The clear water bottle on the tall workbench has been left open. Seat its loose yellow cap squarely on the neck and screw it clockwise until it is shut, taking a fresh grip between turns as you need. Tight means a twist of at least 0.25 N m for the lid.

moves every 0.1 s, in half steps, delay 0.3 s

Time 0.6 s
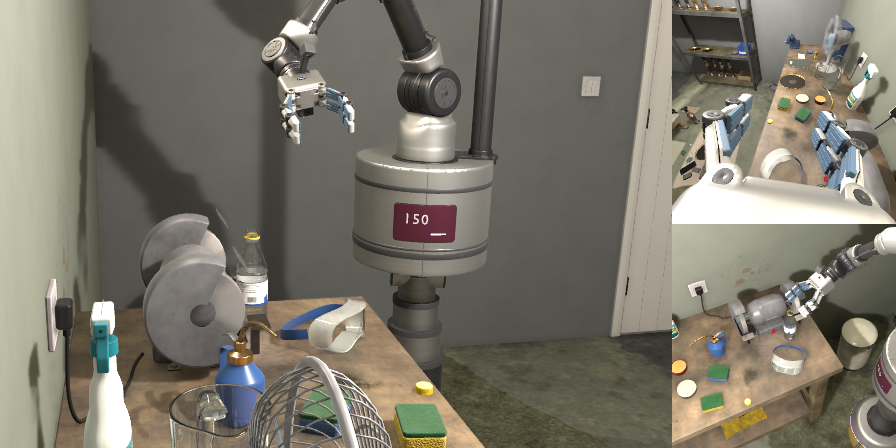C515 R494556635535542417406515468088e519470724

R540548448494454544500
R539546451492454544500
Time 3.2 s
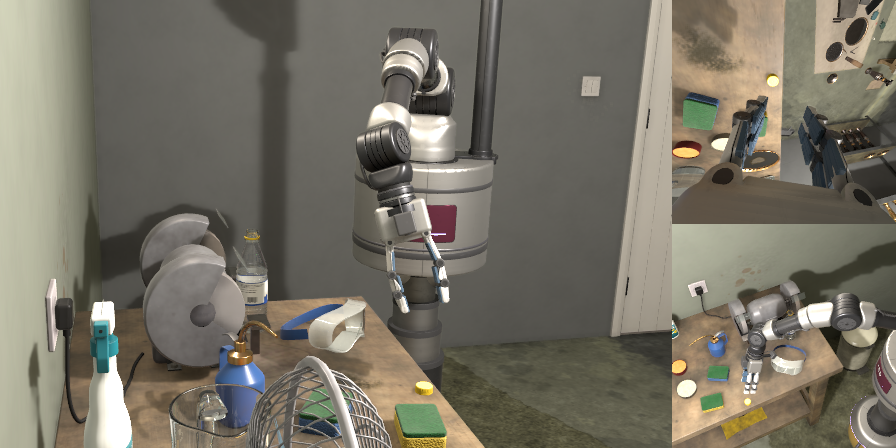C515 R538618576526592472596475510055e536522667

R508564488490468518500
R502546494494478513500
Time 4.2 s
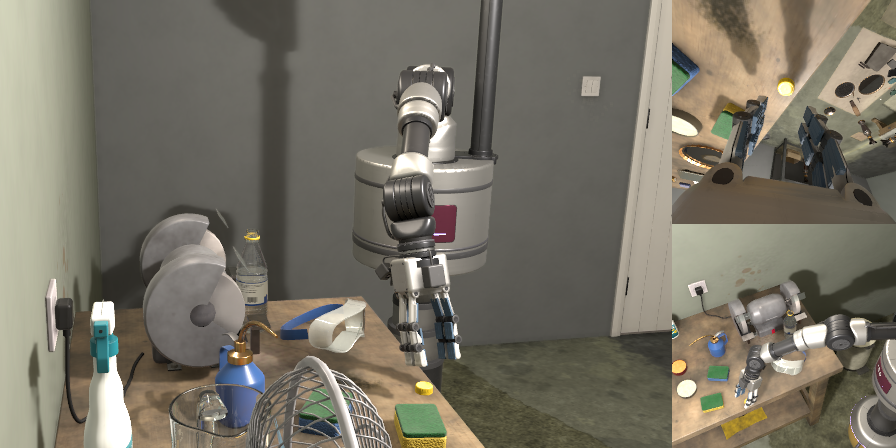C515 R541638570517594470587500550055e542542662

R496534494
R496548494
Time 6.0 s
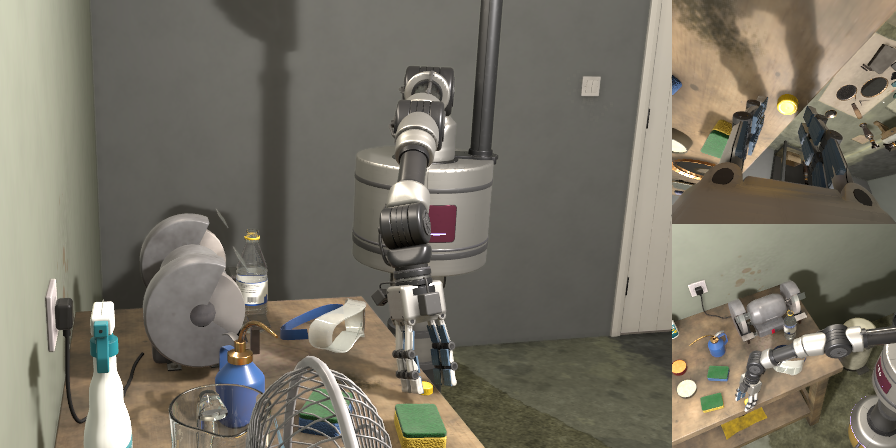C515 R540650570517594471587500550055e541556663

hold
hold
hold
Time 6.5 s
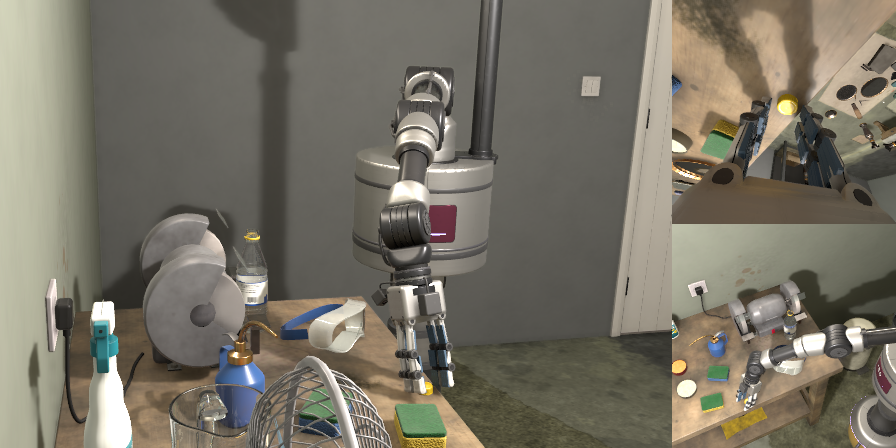C515 R540650570517594471587500550040e541556663

hold
hold
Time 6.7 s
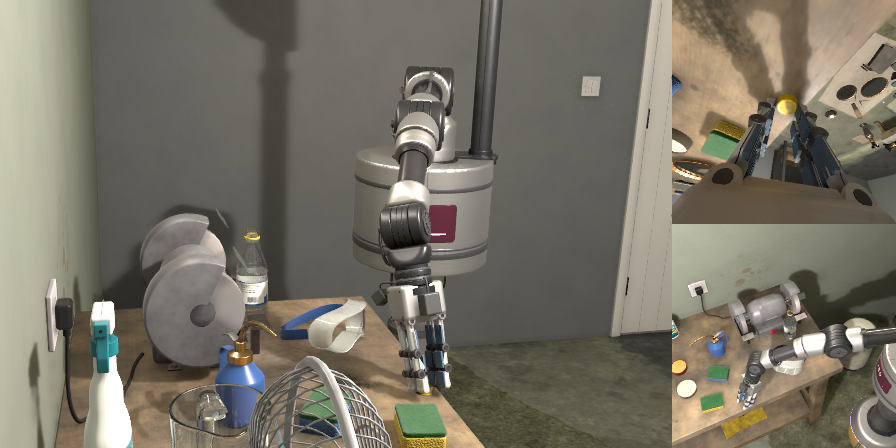C515 R540650570517594471587500550029e541556663

hold
R499478502
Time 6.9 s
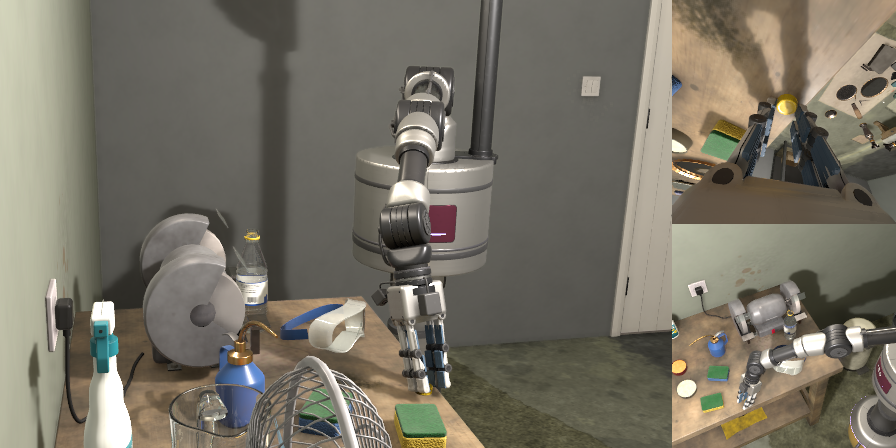C515 R540650570517594471587500550029e541556663

R496454505
R486422510
R474408523
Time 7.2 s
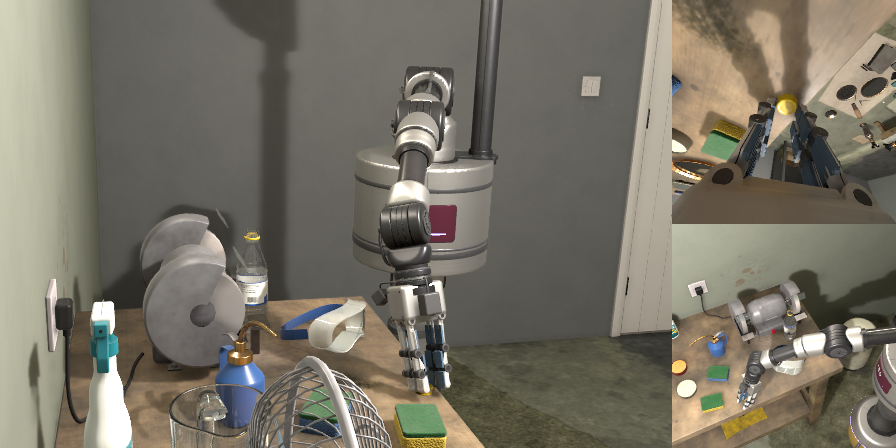C515 R540650570517594471587500550029e541556663

R460398533
R450402545502498501500
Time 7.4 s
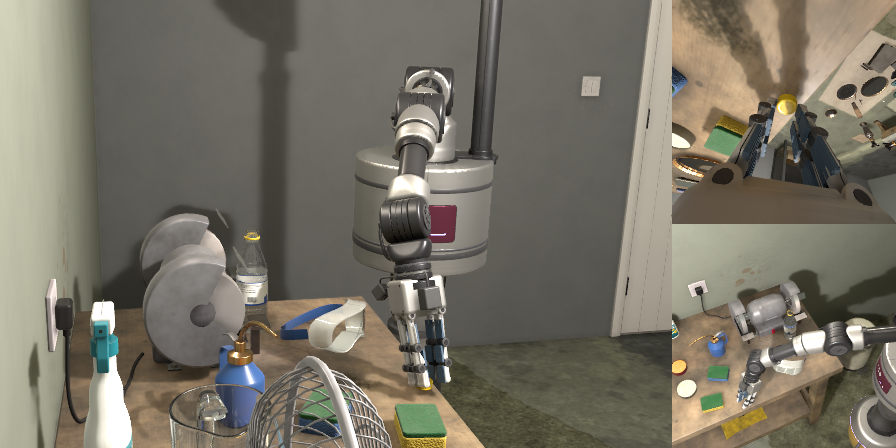C515 R540646570517594470587500550029e541550662

R441410553503488499500
R433418558503478499500
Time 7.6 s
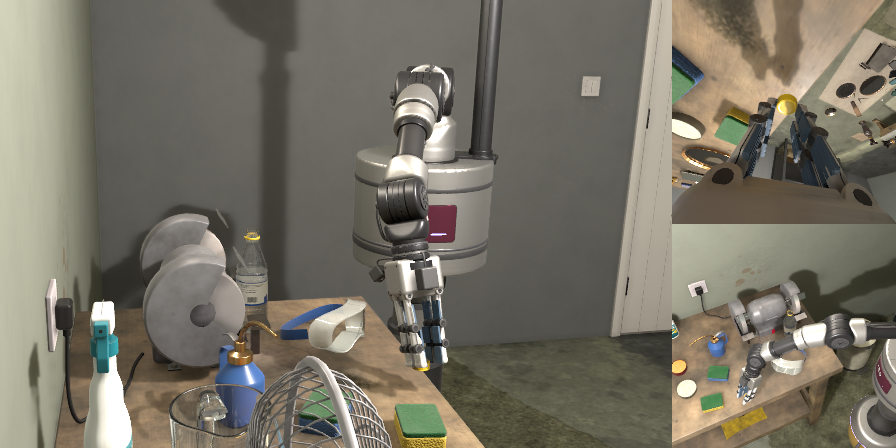C515 R538637572517594470587500550029e540539663

R427426563500464500500
R424432568500454500500
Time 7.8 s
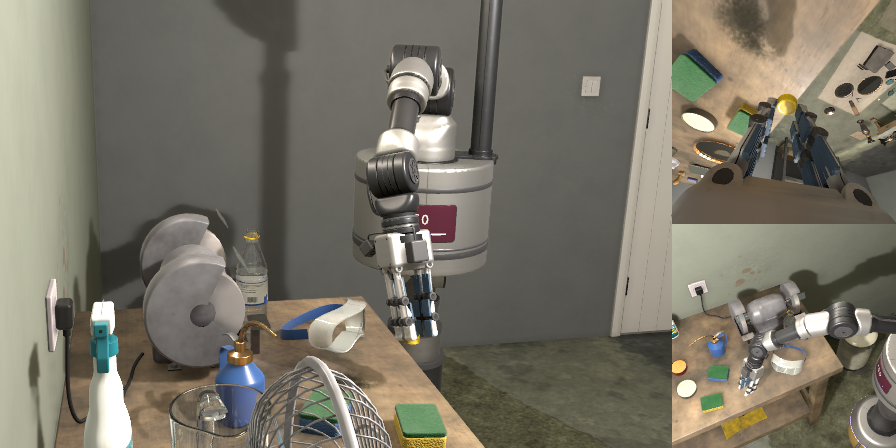C515 R533627576517594470587501550029e537527666

R423440570502448501500
R418446573502442501500
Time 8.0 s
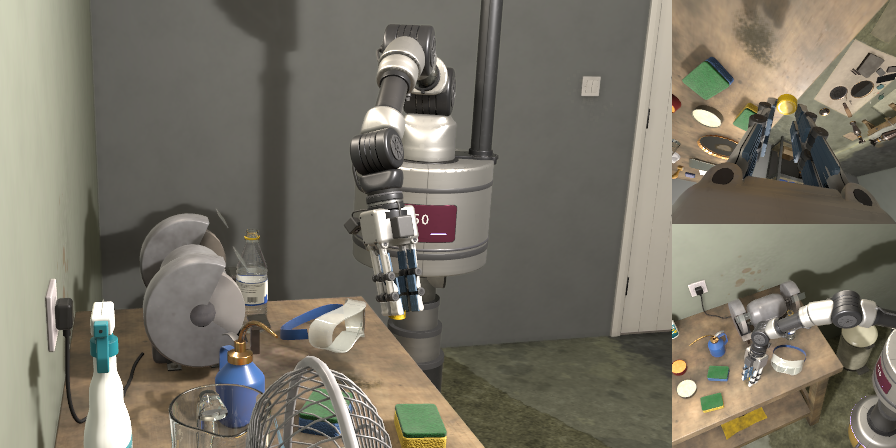C515 R527618581519594471583500556029e533518669

R417452574502438501500
R415456576503436499500
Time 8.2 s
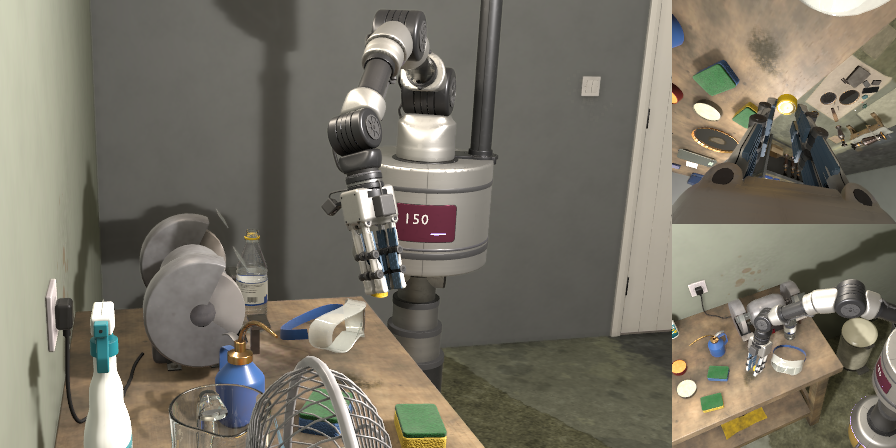C515 R519611588523594474574501568029e528512673

R415462576503436499500
R412466579500436500500
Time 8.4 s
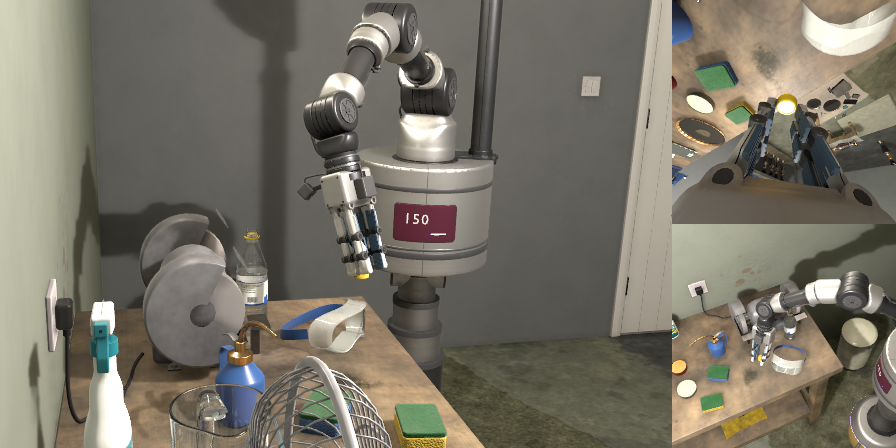C515 R511605595527594479559501581029e523509676

R412472579500438500500
R409474580500440500500
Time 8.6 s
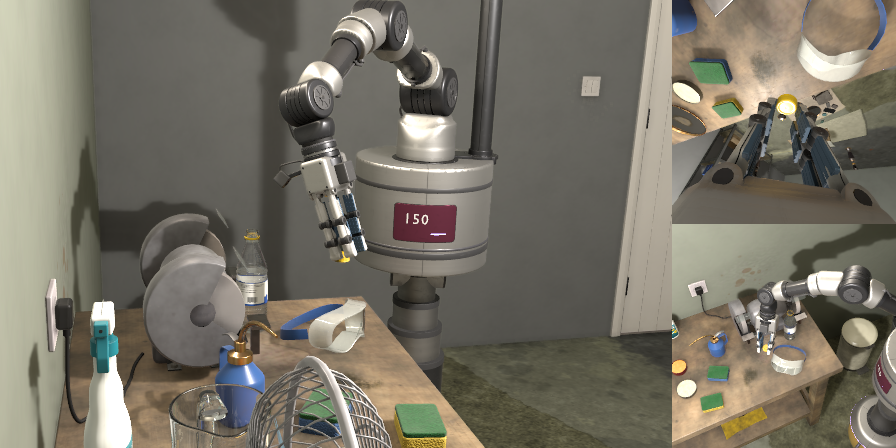C515 R503600603531594486541500591029e518509679

R412482577502444501500
R413488575502448501500
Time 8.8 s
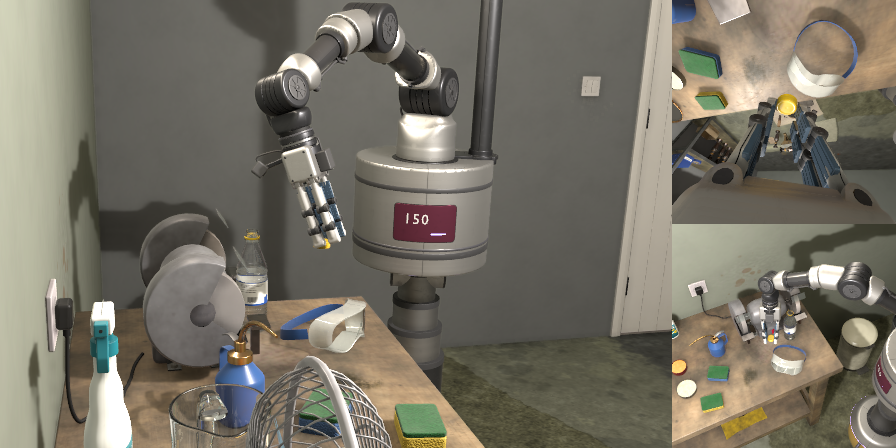C515 R494597610534594493519500598029e513510681

R421496569502456501500
R430504562502464501500
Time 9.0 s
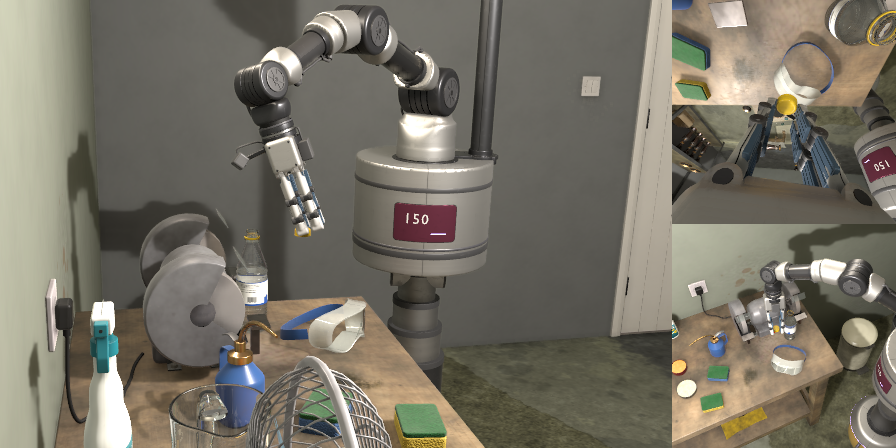C515 R485594618534594500499501600029e508512683

R444510549502476501500
R456514539500484500500
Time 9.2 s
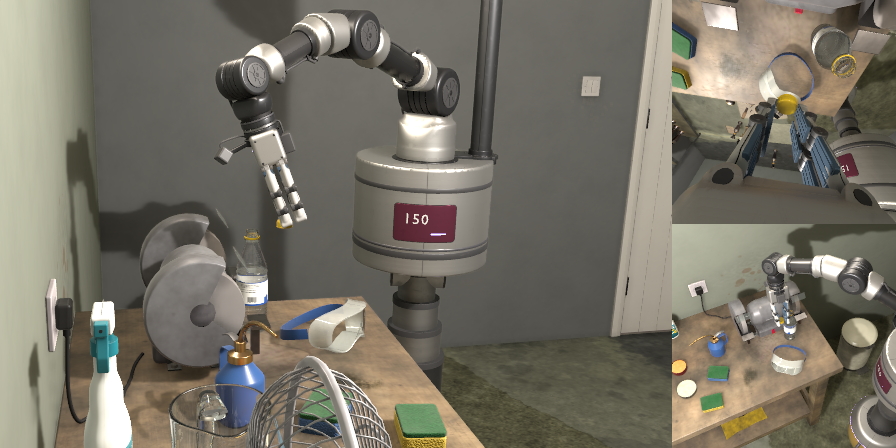C515 R477592625534594506481501598029e504514685

R473516527500492500500
R482518515
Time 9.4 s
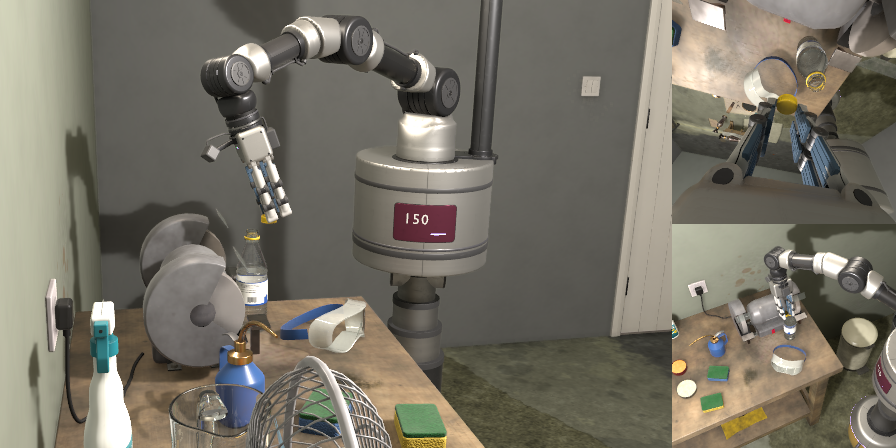C515 R469592632533594511468500595029e501517686

R494514506
hold
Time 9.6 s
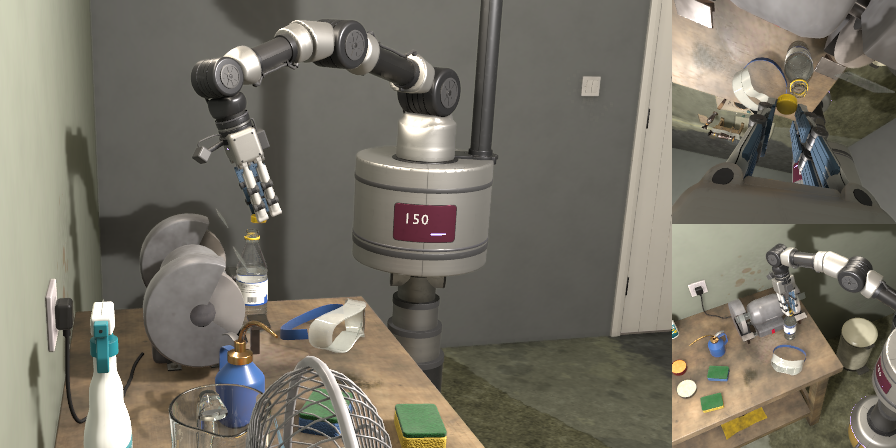C515 R465594636532594513463500593029e498519688

hold
hold
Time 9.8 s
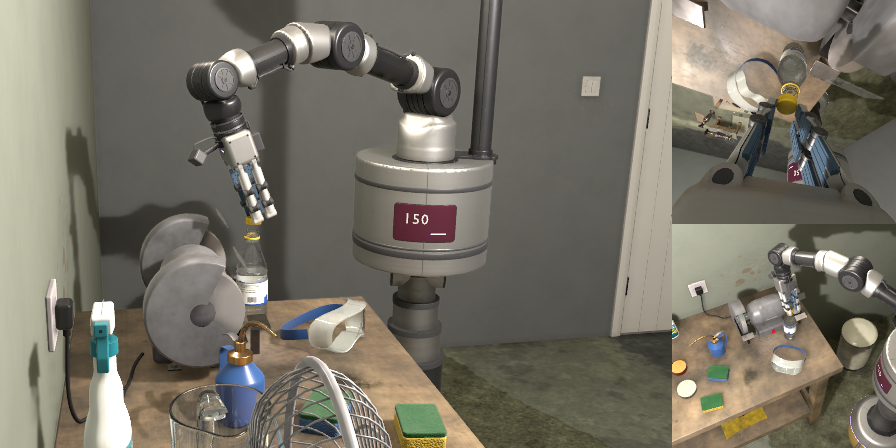C515 R463595638532594513461500592029e497520688

R500502500
R500506500
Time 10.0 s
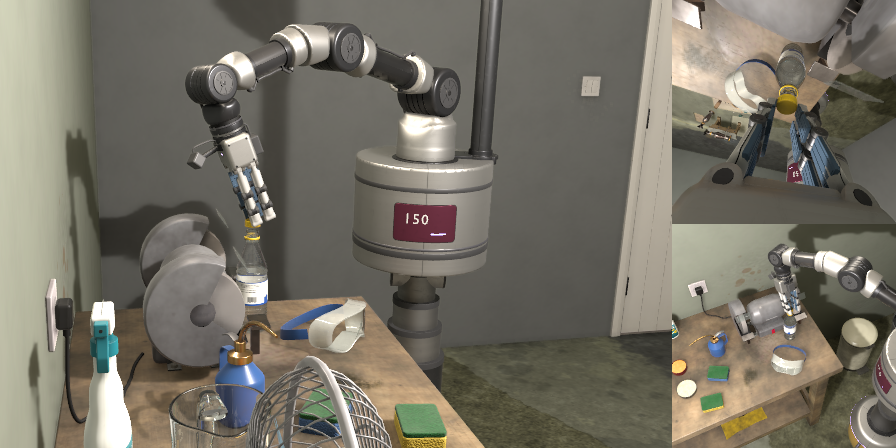C515 R462596638532594513461500592029e497520688

R499510502
R500512500
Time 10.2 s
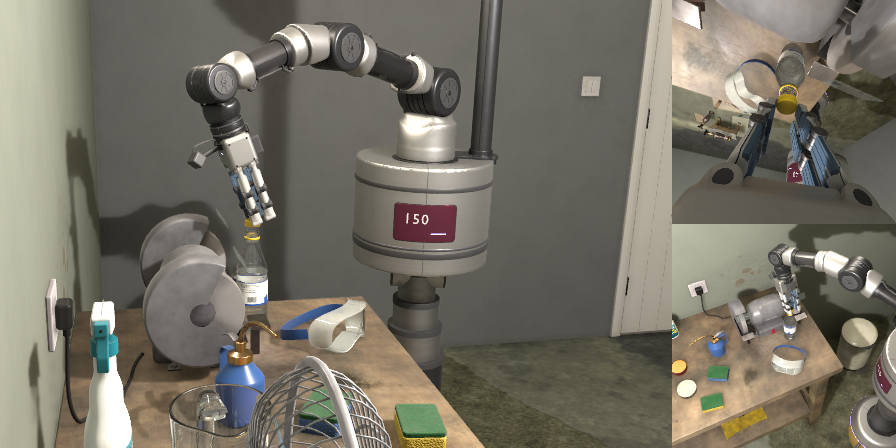C515 R462596638532594513461500592029e497520688

R500512500
R500510500
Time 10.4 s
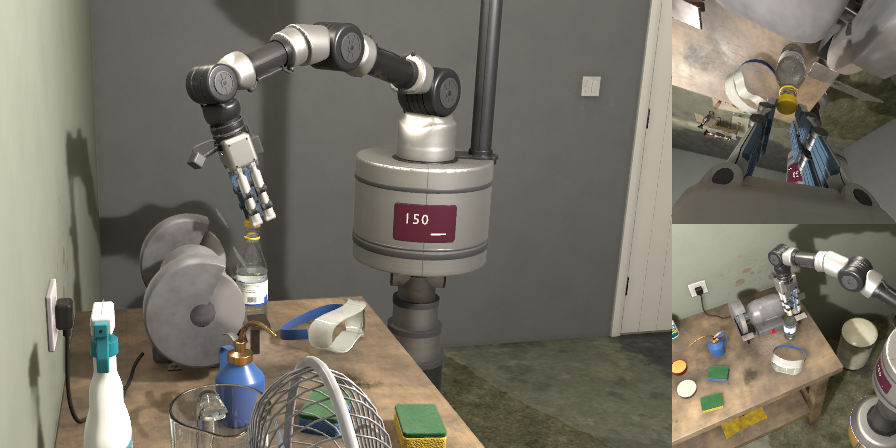C515 R462597638532594513461500592029e497520688

R500510500
R500510500
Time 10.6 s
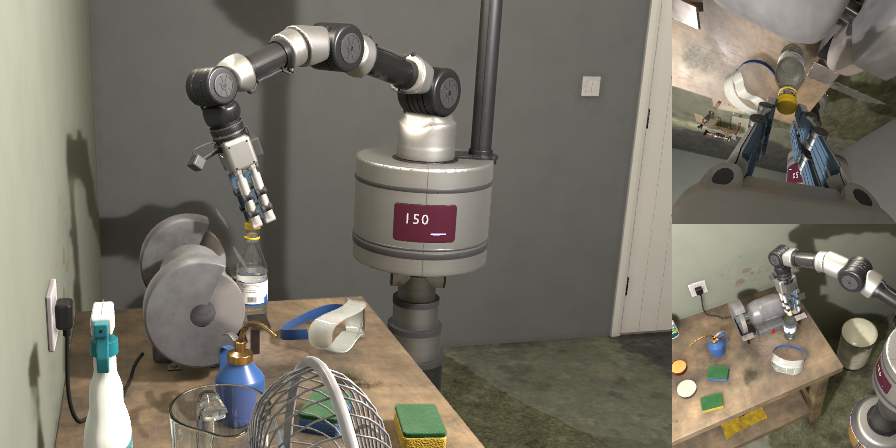C515 R462598638532594513461500592029e497521688

R500510500
R500508500
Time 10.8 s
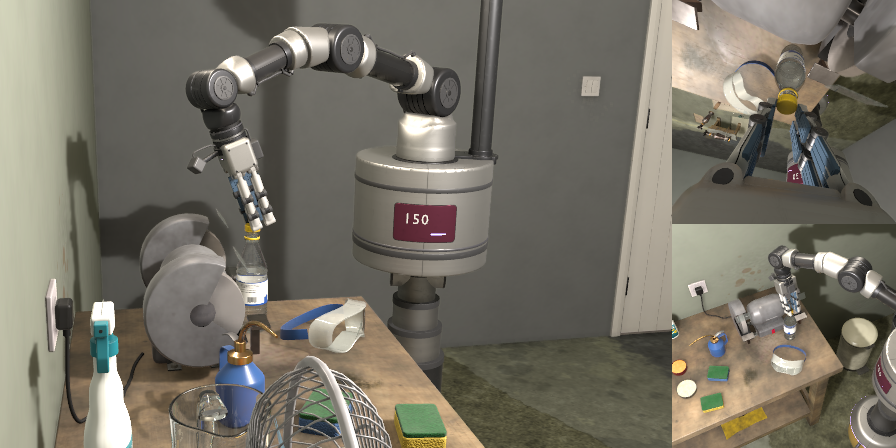C515 R462599638532594513461500592029e497521688

hold
hold
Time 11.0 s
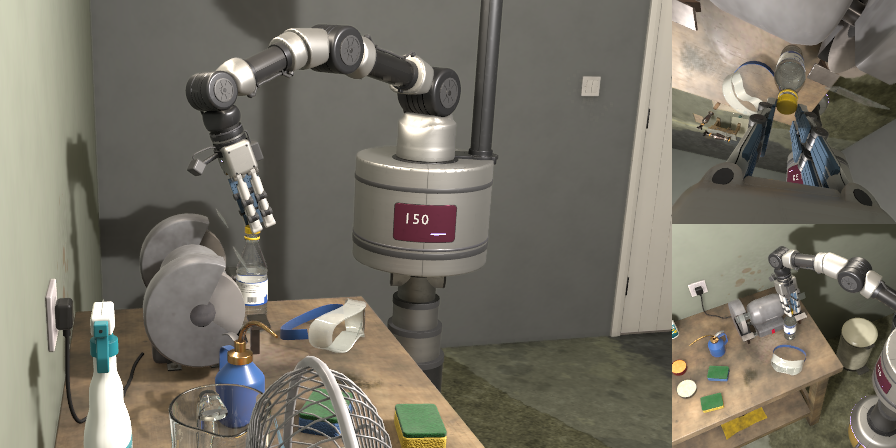C515 R462600638532594513461500592029e497522688

R500508500500514500490
R503510499500532500500
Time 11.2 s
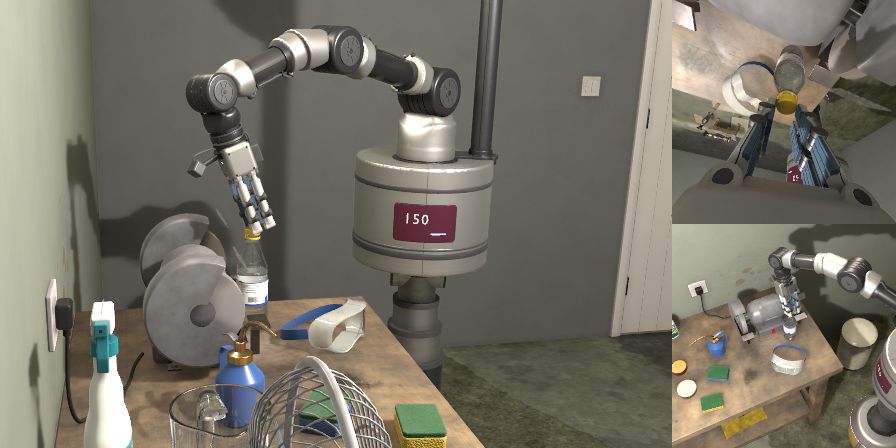C515 R462600638532594513461500592029e497522688

R501512496500556500500
R500512494501576498500
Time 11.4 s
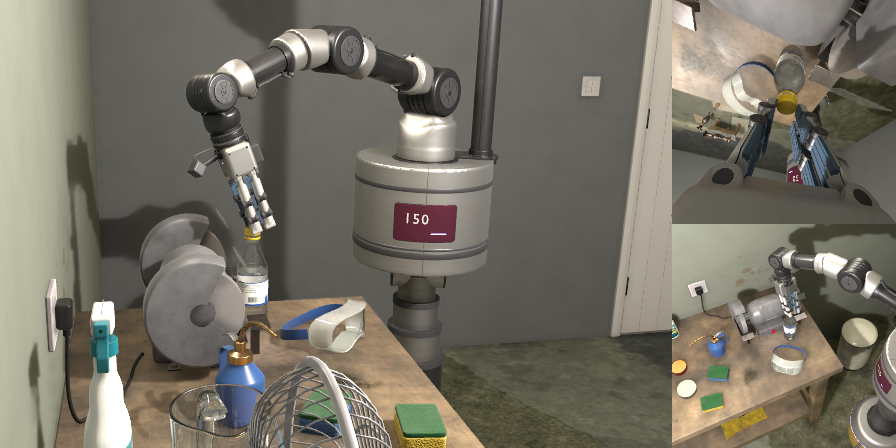C515 R462600638532594513461500592029e497522688

R501512492501594498500
R499512491500604500500
